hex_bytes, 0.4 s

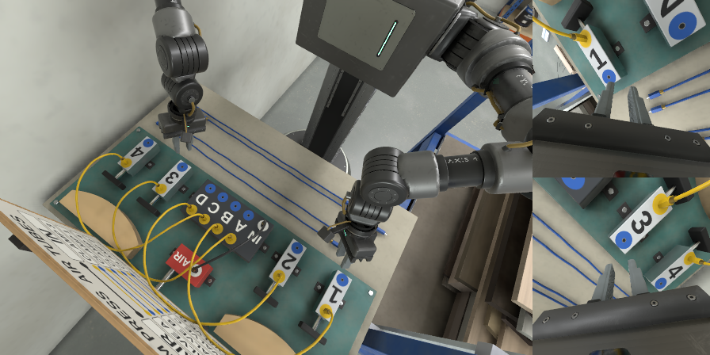R -198 664 399, -18 97 -17, -87 -24 -44, 24. L 239 664 91, 0 91 -41, -10 41 91, 24. Base. Camera 768, 6 91 42, 100 -7 0

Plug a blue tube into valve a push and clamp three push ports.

42888787A87E5EB608C9377991D80474766CB2DC8D800800800
